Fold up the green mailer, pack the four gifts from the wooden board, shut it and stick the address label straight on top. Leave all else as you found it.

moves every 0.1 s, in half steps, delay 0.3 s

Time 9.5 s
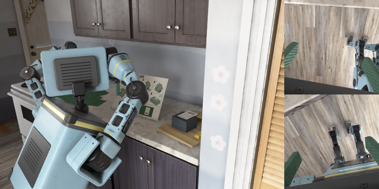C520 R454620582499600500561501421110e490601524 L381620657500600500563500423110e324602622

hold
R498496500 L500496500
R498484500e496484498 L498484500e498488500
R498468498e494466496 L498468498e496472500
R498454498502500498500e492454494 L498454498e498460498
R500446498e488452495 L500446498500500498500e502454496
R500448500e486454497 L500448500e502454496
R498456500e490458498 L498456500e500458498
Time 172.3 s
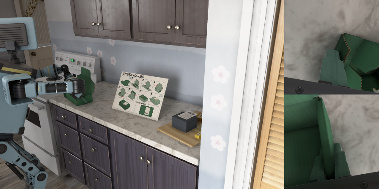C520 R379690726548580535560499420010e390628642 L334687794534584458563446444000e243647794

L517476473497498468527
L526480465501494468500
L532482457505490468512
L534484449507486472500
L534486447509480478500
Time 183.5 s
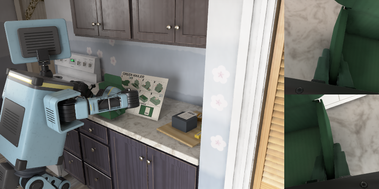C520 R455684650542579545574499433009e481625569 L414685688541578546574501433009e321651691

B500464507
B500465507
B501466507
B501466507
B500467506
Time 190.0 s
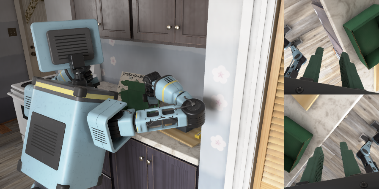C520 R507646566495596529514529405029e549611487 L422646627529596505594471517029e340628644

R508464454500468490500 L431500511
R511448432503454486500 L399498515
R511444424503450484500 L391496517
R513444425501448484500 L393498519500500502500
R515444427501448484500 L395500519
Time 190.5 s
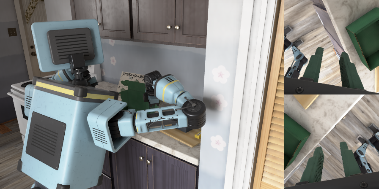C520 R508642562495596529525529407029e549611483 L416646629529596505594471518029e332627641

R513458445501460488500 L419498514
R505480472500482494500 L460498506
hold
hold
hold
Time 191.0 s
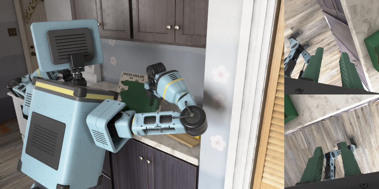C520 R511628543496596529566525429029e546610466 L388645633529596505594471518029e301618618

hold
hold
B501498498
B503495494
B505491489
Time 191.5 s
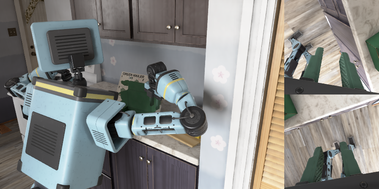C520 R511627542496596529567524430029e545610466 L387645633528596505594471518029e300618617

B506487485
B508483481
B510480476
B511477472
B512474469
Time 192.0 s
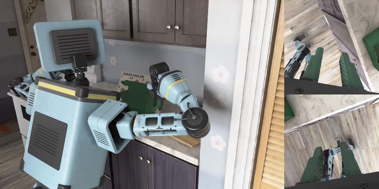C520 R516627538497596529565524428029e548610461 L394645634529596504595471515029e307618619

B514472467
B515469464
B515467461
B516465458
B517463456
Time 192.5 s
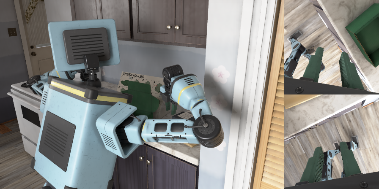C520 R532627524500596529557524421029e555610443 L421645631529596501596471505029e333618627

B518462455
B518461455
B518461454
B518461454
B518461454
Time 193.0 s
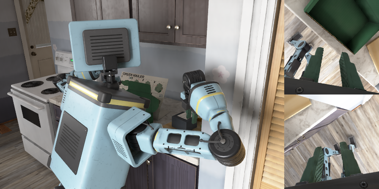C520 R552627499504596529543524413029e562610416 L460645623529596496595471489029e372618632

B518462455
B517463456
B516464457
B516466459
B515468462
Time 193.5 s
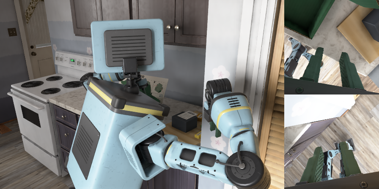C520 R570627468509596528527524407029e565610385 L501645606527596491592471473029e416618631

B514471465
B513473468
B512476472
B510479476
B509483479
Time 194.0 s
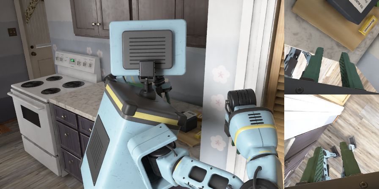C520 R581628439513596526513524404029e563610358 L533645587526596487587471459029e453618624

B507486483
B505490487
B503493492
hold
hold
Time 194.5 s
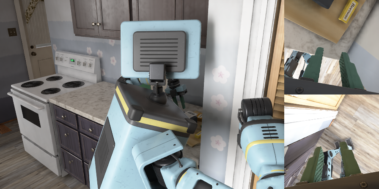C520 R585628422516596525504524403029e560610342 L551645573524596485583471452029e474618618

hold
hold
hold
L543508530508526504540
L585516560516552509540
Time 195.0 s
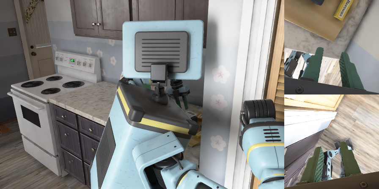C520 R585627419516596524503524403029e560610340 L553645571524596485582471451029e477618616

L603524571518564511539
L601530571520564511500
L593544566520562509500e599532484
L587560562520560509500e579514484
L583574562520560509500e571512481
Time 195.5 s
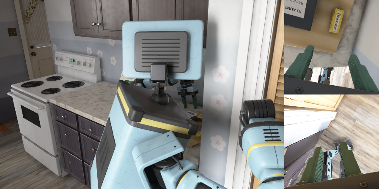C520 R585627419516596524503524403029e560610340 L568648581515598486564480426068e495626617

L576576555518556509500e565518479
L549550534512536505500
hold
hold
L498500500
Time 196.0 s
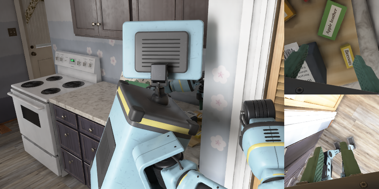C520 R585627419516596524503524403029e560610340 L590664597500600498515498401078e517632612

hold
hold
L502502502
L502502502
hold
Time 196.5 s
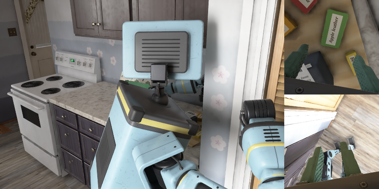C520 R585627419516596524503524403029e560610340 L593667599500600500509500400078e519632611

hold
L516540501
L530578499
L528590499
L518580501
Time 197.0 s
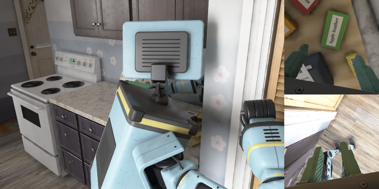C520 R585627419516596524503524403029e560610340 L593668599500600500509500400078e519632611

L508566500
L502548498
L500524500
hold
hold
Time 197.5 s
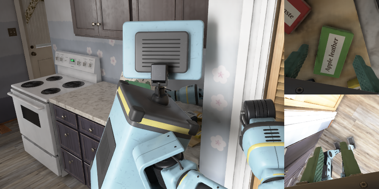C520 R585627419516596524503524403029e560610340 L598689599500600500509500400078e522640609

L500500500500500500460
L500500500500500500460
L500500500500500500460
L500500500500500500460
L500500500500500500490
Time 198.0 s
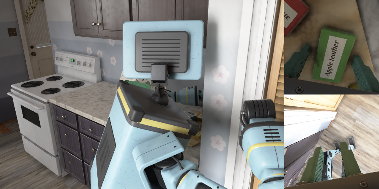C520 R585627419516596524503524403029e560610340 L598691599500600500509500400065e522641609

L500500500500500500490
L500500500500500500490
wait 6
L500498500
hold
hold
hold
L498450500
L494402500
L488388499500498500500
L474408497500496500500e489458512
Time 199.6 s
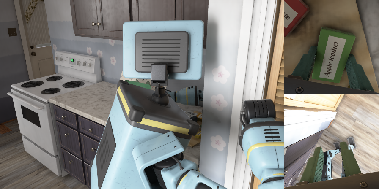C520 R585627419516596524503524403029e560610340 L598690599500600500509500400049e522641609

L446438500500490500500e455460522
L416468500498484502500e427472527
L396488499498480502500
L386498499500478502500
L382502499500478500500
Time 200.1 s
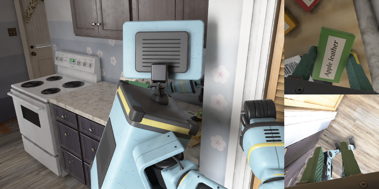C520 R585627419516596524503524403029e560610340 L590666599501600501515500401049e518631612

L382502499498478500500
L384502501498478502500
L384502501498478502500
L384502499498476502500
L384500499500476502500
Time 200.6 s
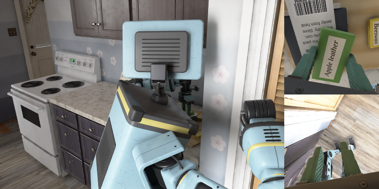C520 R585627419516596524503524403029e559610340 L558665599501600500534500406049e487623617

L384500499500478500500e377448440
L386500503500478500500e379458428
L391502517500478500500e391464421
L398504533500476502500e407478424
L407506554498476502500e425496433
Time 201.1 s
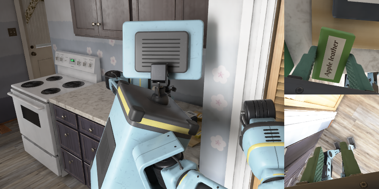C520 R585628419516596524503524403029e560610340 L527666599501600500554500416049e453609607

L413508570500474500500e445504441
L414508578500474500500
L418512576500476500500
L433530565502480502500
L452552548502484502500
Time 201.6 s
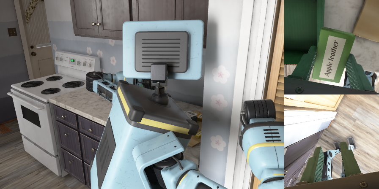C520 R585627419516596524503524403029e560610340 L500667612501600500572499431049e429604588

L477578527502490500500
L493594512
L500584502
L502564500500500500511
L502534500
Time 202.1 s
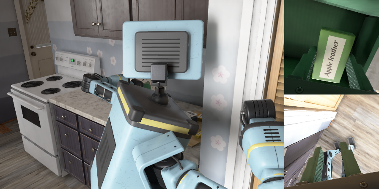C520 R585627419516596524503524403029e560610340 L487681625500600500581500442049e424605583

hold
hold
L500500498
hold
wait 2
L498450498
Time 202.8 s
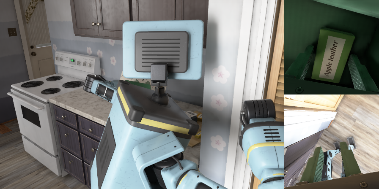C520 R585627419516596524503524403029e560610340 L487693625500600500581500442060e427608587

L498400496500500500523e483476471
L505390488e487476473
L517406479e495478486
L542438458e508484504
L567468439e521490523
L583486426e534496540
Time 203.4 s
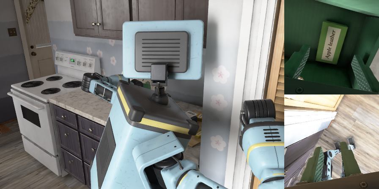C520 R585627419516596524503524403029e560610340 L487676624501600500581500442080e424603582

L588490424498498500500e544500550
L589492434e555508561
L592494450498498500500e573514571
L599496484e589524578
L605500519e601534577
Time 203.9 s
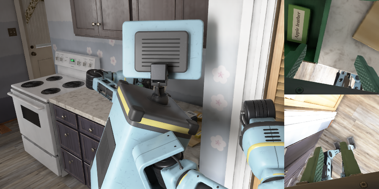C520 R585627419516596524503524403029e560610340 L505666608500600501582500443083e431601589

L610500537e605544569
L610500543500498498500e608550557
L610500545
L610502545
L608502543
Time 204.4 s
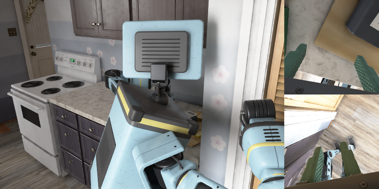C520 R585627419516596524503524403029e560610340 L533666606500600500582500443083e455608609

L608502545500498500500
L610500547
L610500545e618534493
L610500545e617522483
L602500543
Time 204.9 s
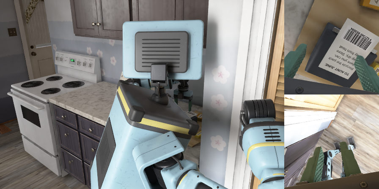C520 R585627419516596524503524403029e560610340 L563666618500600499583500445083e487624617

L563500527
hold
L498498506
hold
hold
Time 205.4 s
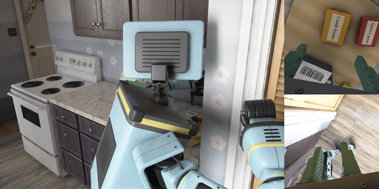C520 R585627419516596524503524403029e560611340 L589667627499600499584500445083e516631613

hold
L502500502
hold
hold
hold
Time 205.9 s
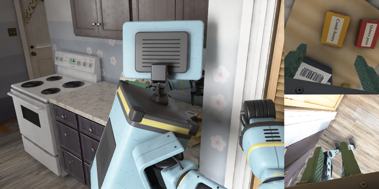C520 R585627419516596524503524403029e560611340 L589666628500600500583500445083e515630613

L513532519
L522566535
L517588527
L508590510
L500574500
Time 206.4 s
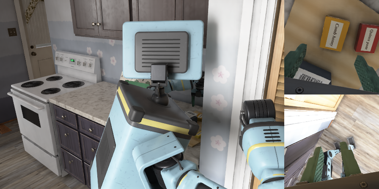C520 R585627419516596524503524403029e560611340 L591671631500600500583500445083e517631612

L498552500
L500528500
hold
hold
L500500500500500500460
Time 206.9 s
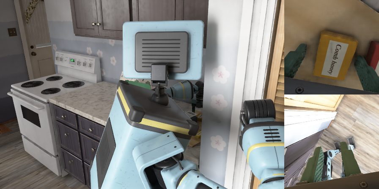C520 R585627419516596524503524403029e560611340 L592690633500600500583500445083e518638611

L498500500500500500460
L500500500500500500460
L500500502500500500460
L500500502500500500490
L500500500500500500490
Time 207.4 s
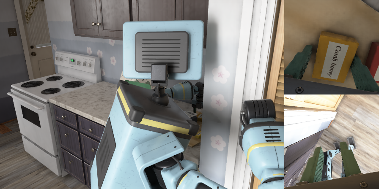C520 R585627419516596524503524403029e560611340 L592690633500600500583500445058e518638611

L500500500500500500490
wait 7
L498500498
hold
hold
hold
L500448500
L498398500
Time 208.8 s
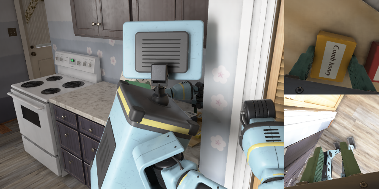C520 R585627419516596524503524403029e560611340 L592690633500600500583500445055e518638611

L488384495
L473406487
L443440475
L414472462500502500500
L394492455
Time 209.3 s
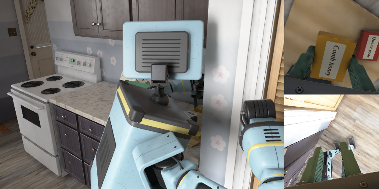C520 R585627419516596524503524403029e560611340 L590671632500600500583500445055e518632612

L388498451
L388500449
L390502449
L388502449498502502500
L386502449
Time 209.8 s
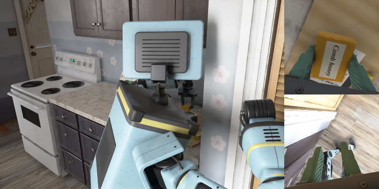C520 R585627419516596524503524403029e560611340 L565665621501600501583500444055e492626617

L388500449e386442459
L388500451
L390502455
L390504463500502502500
L394502495
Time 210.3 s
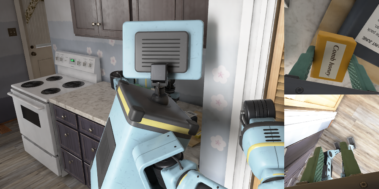C520 R585627419516596524503524403029e560610340 L535665608501600501582500443055e460610611

L401502530e415484422
L405504558
L407506574500500500500
L408506580
L408504580
